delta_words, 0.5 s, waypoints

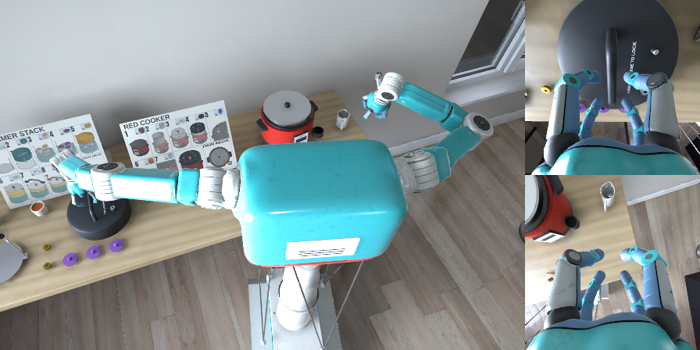R 401 1026 1058, -3 90 43, 74 31 -60, 36, tips 0 -25 123, 24 0 123, 0 25 123, -25 0 123. L -666 1228 806, 0 100 -1, 43 1 90, 46, tips 0 30 123, 29 0 123, 0 -30 123, -30 0 123. Base. Camera 1356, -1 80 59, 100 1 0

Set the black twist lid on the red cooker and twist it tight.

R right 0 open 1t500500500i500500500m500501500r500500500 L down 34 tipaway 0 open 1t500500500i500500500m500500500r500500500 B500500500
